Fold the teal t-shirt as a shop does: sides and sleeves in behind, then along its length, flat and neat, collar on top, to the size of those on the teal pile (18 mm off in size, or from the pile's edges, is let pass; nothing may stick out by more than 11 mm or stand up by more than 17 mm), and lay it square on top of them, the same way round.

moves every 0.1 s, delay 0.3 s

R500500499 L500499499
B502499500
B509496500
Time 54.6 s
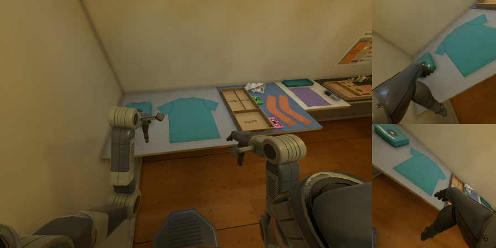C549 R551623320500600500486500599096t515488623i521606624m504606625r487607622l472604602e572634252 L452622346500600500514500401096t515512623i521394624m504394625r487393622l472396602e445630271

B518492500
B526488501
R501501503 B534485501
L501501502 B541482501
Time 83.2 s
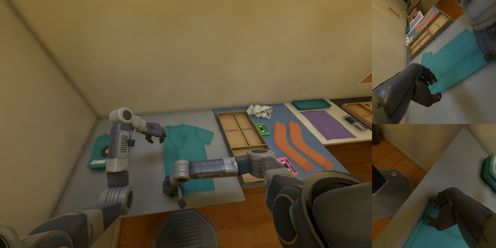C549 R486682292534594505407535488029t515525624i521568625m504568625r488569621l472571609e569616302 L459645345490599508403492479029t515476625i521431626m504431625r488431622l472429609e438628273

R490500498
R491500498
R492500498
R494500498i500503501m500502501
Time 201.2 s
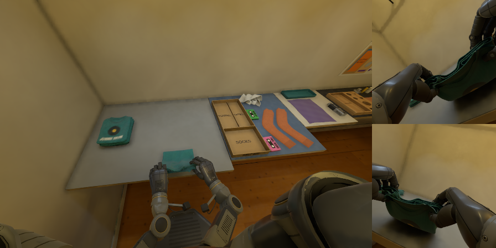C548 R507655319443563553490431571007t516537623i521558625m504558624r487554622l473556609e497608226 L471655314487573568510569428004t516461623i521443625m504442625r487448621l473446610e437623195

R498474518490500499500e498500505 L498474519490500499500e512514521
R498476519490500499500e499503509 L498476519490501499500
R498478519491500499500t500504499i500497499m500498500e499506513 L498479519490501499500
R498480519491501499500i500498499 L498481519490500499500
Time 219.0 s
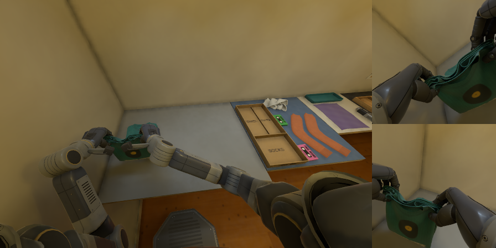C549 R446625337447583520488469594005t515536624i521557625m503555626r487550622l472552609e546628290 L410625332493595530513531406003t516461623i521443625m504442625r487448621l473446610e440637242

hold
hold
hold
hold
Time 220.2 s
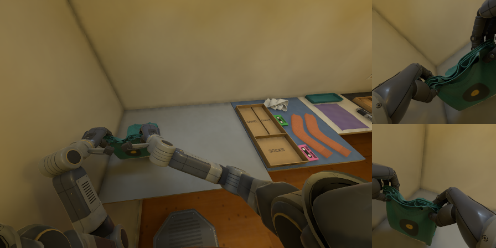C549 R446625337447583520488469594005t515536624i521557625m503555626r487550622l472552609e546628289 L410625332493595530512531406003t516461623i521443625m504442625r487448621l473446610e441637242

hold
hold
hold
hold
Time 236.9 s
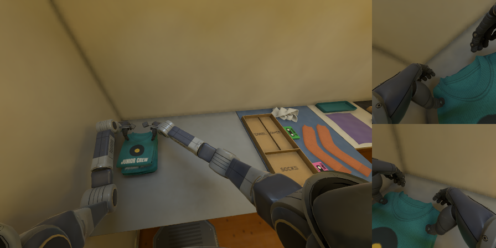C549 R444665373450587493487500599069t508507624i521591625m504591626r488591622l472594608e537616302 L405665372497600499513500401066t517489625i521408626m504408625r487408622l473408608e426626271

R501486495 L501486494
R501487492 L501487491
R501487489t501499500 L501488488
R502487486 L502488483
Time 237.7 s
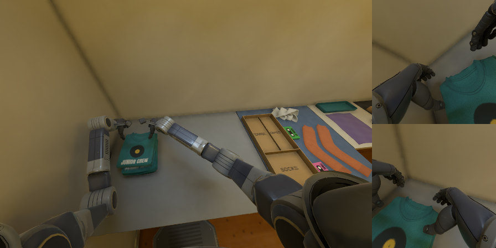C549 R444654367450587494487500599074t515502625i521591625m504591626r488591622l472594608e540619301 L405654365496600500513500401074t515498625i521408626m504408625r487408622l473408608e427629267

R503488476 L503488473
R502491483 L503492481
L502496492
R501499499
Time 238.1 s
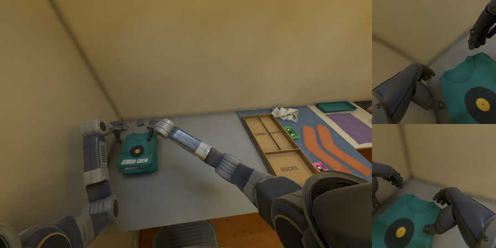C549 R445648358450587494487500599074t515502625i521591625m504591626r488591622l472594608e542622297 L406648355496600500513501401074t515498625i521408626m504408625r487408622l473408608e429632261

R501500500
L501500500
hold
R501499498500499500500t500492500i500508500m500508500r500508500l500506497 L501497498
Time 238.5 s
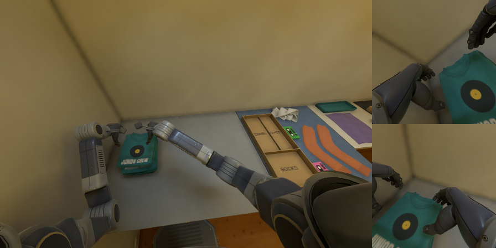C549 R445647355450587494487500599074t515502625i521591625m504591626r488591622l472594608e543623296 L407647351496600500513500401074t515498625i521408626m504408625r487408622l473408608e430632260

R500499496501496499500t500484498i500516498m500516499r500516499l500512494e502497505 L500493497501500500500
R499499494501493498500t501485496i500515497m500516498r500516498l500509495 L499490497
R499499492501492497500t501491497 L500488497502500500500
R499500492502492497500l499504497 L500487497
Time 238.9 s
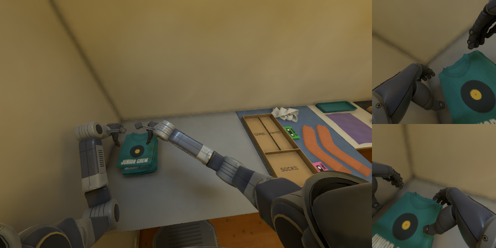C549 R445647355451587493486500599084t515497625i521597626m504596626r488596622l473596607e543622297 L407646351496600500513500401074t515498625i521408626m504408625r487408622l473408608e430632260

R498500492502491497500 L499487496502500500500
R497499491502490497500 L499486496502500501500
R498499491502489496500 L500487495502500501500
R498499491502489496500 L499486496502500500500
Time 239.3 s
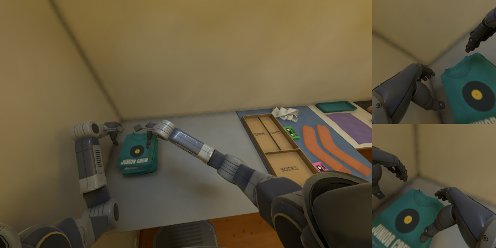C549 R445647352456589489473498596096t515485622i521608623m504609624r488609620l472605601e544621298 L406641350496600502513503401074t515498625i521408626m504408625r487408622l473408608e429632261

R497500490502489496500 L499486496502500500500
R496500490502489496500 L499486496502500500500e494499501
R496500490502488496500 L500487496502500500500
R495500489502487496500 L500488496503500501500
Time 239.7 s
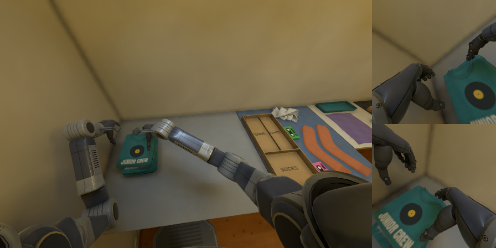C549 R443647348463592485458498591096t516485622i521608623m504609624r488609620l472607600e544620301 L405635349496600506513506401074t515498625i521408626m504408625r487408622l473408608e428631261

R495500489502487496500 L500490496
R496499490503488496500 L500491495502500500500
R496500490503488496500 L501491496502500500500
R495500489502487496500e496490509 L501491496502500500500
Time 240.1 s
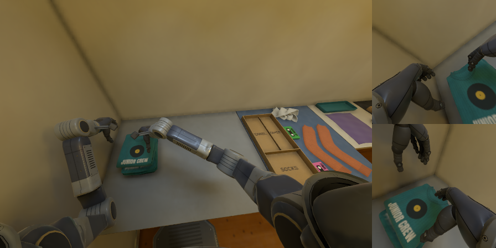C549 R441647343472594482441498581096t515485622i521608623m504609624r488609620l472607600e543617303 L405630348495599509513510401074t515498625i521408626m504408625r487408622l473408608e427631261

R494500489502486496500 L500491497
R494501490504486497500 L500492497501500501500
R494502490505485498500 L500492496502500501500
R494503490505484498500 L501492496502500500500
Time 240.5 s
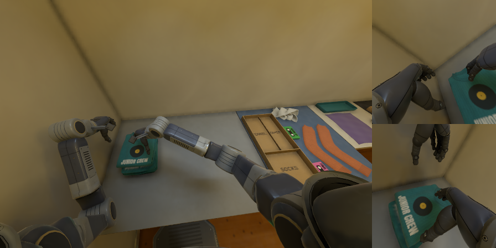C549 R439648339482597481427499568096t515485622i521608623m504609624r488609620l472607600e541613307 L405626346495599512513513402074t515498625i521408626m504408625r487408622l473408608e427631261

R494504490505484499500 L501492496502500500500
R494505490505484499500 L500493497
R494505490504485499500 L500494497501500500500
R493506491504485499500 L501494497502500500500
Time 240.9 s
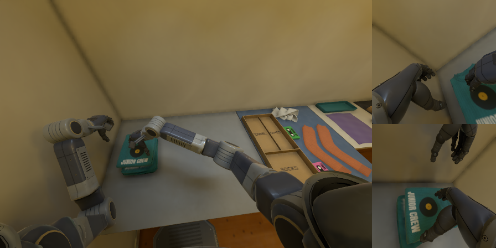C549 R436649335490598485412498548096t515485622i521608623m504609624r488609620l472607600e538611308 L404623345495599514513515402074t515498625i521408626m504408625r487408622l473408608e427631261

R493506491505485499500 L501495497
R494506491505486499500 L501496497501500500500
R494507491504487499500 L501496497502500501500
R495507492503488499500 L501497497
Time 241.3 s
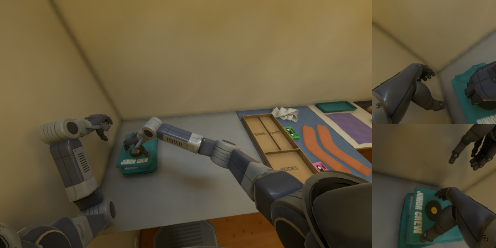C549 R433652332495599490404498526096t515485622i521608623m504609624r488609620l472607600e535610309 L404621344495598517513517402074t515498625i521408626m504408625r487408622l473408608e426631261

R495506493503488499500 L501497498501500500500
R495506494504489499500 L502498498501500500500
R495506494504490499500 L502498498501500500500
R496504494502492499500 L501499498501500500500
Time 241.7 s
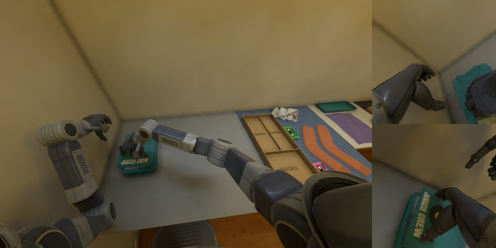C549 R430655329498600496400499506096t515485622i521608623m504609624r488609620l472607600e531608309 L404620344494598519513519403074t515498625i521408626m504408625r487408622l473408608e427631260

R499501497501496500500 L501499499
hold
hold
R501499499
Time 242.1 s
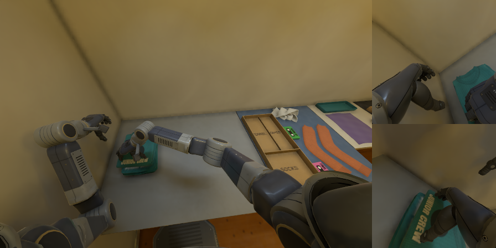C549 R428658327500600500400500492096t515485622i521608623m504609624r488609620l472607600e528607309 L404619343494598520513521403074t515498625i521408626m504408625r487408622l473408608e427632259

R501500499
R501503499
R502507499e500499501
R502509499
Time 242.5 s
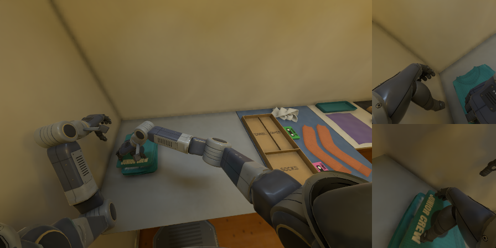C549 R428658327500600500400500492096t515485622i521608623m504609624r488609620l472607600e528607309 L404619343494598520513521403074t515498625i521408626m504408625r487408622l473408608e427632260

R502509500
R502510499500500501500
R501510499
R501510499500500501500
